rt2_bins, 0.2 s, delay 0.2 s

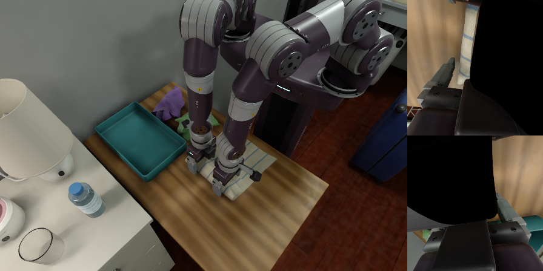R 388 -45 29, 2 1 -100, 100 0 2, 87. L 388 69 26, -1 0 -100, -100 0 1, 90. Base. Camera 706 275 790, -43 -42 -80, -68 73 -2

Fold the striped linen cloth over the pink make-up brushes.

0 128 128 125 128 128 128 27 127 128 125 127 126 128 28 128 128 128
